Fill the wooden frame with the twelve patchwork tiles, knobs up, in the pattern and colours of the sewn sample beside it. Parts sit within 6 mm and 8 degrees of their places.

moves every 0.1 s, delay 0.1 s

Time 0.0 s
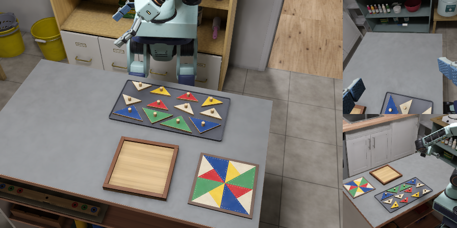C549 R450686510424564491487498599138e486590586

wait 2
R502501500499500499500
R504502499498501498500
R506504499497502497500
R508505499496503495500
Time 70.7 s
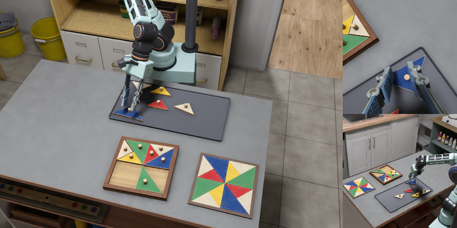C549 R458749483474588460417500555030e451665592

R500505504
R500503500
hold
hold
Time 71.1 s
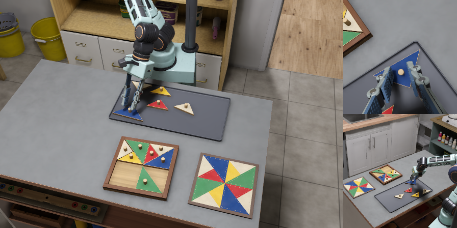C549 R458752486473588461418500557030e450665593

hold
R500506500
R500512500500501500500
R500512500
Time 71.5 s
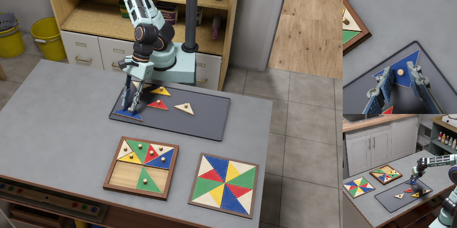C549 R458754486473588462418500557030e450665593

R500510500500500500470
R500507500
hold
R500501500
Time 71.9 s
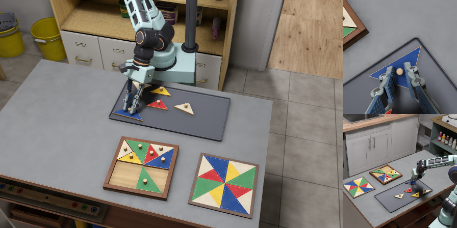C549 R458758486473588462418500557012e452664591

hold
hold
hold
hold
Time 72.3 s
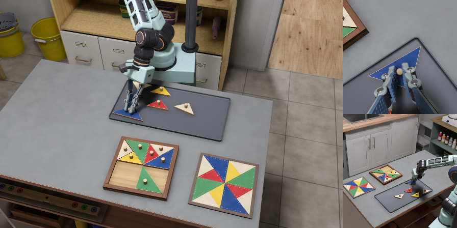C549 R458758486473588462418500557011e452664591

R500497500
R500493500
R499487499
R500483498500499500500e496502505
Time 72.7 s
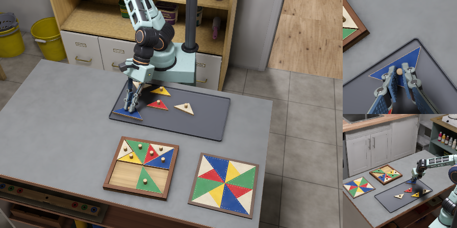C549 R458756486473588462418500557011e451665591

R500481493500497500500e497502501
R500481485500494500500e496502495
R499484473500490500500
R498488463500486500500
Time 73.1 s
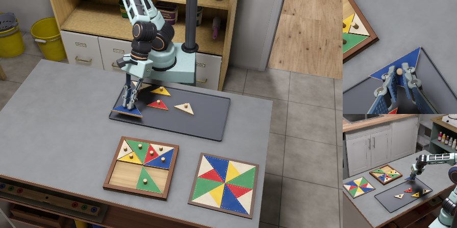C549 R458747481476589460414500551011e449666591

R498493456499483500500
R498497454498482500500
R497499452499481500500
R497500453499482500500
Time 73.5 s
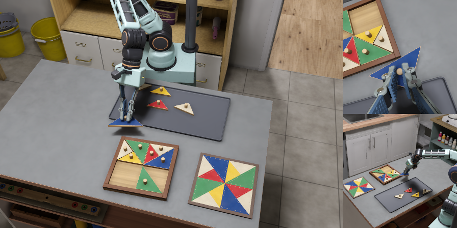C549 R457745459489589455403500524011e440671574

R498500454499482500500
R498500453499482500500
R497502453499482500500
R498504454499482500500
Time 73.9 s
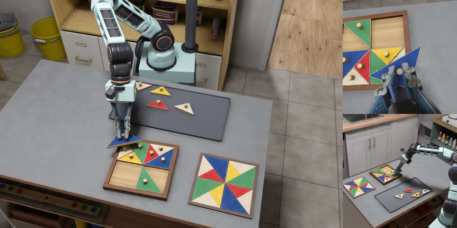C549 R456745438503589454400501496011e431685555

R498507456498483500500
R498510459498485500500
R498512469499489500500
R499511480499492500500
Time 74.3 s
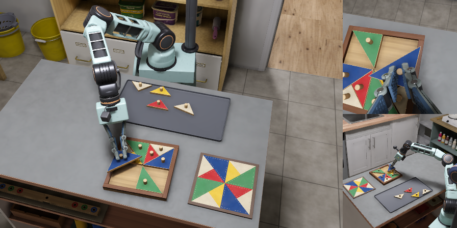C549 R456748422513588455403502475011e429696541

R499508491
R500506497
hold
hold
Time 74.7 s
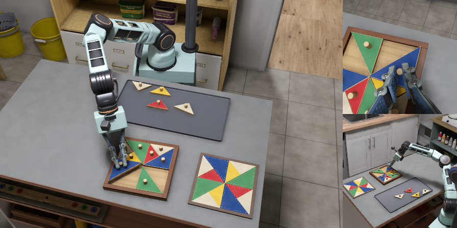C549 R456752418515588455405501470011e429701535

hold
R500501501500500501500
R500502501
R500503501
R500504500
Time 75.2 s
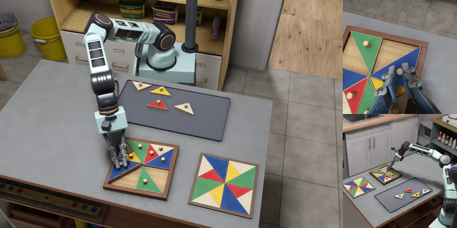C549 R456752419514588455405500470011e429701536

R500505500
R500505500
R499504501
R499503501
